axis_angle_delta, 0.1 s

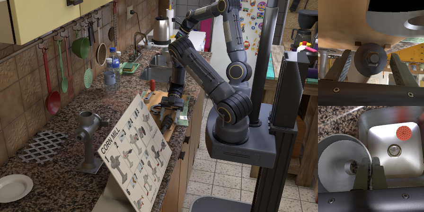R 477 -525 209, 50 7 -86, 1 -100 -8, 4. L 360 62 37, 0 86 -50, -100 0 0, 62. Base. Camera 68 1459 853, 21 -86 -46, -97 -25 3

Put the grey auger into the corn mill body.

right position: 0.0 0.0 0.0; rotation: 0.96 -0.27 0.00 0.2; gripper: 0.0
left position: 0.0 0.0 0.0; gripper: 3.4
base: 0.0 0.0 0.0
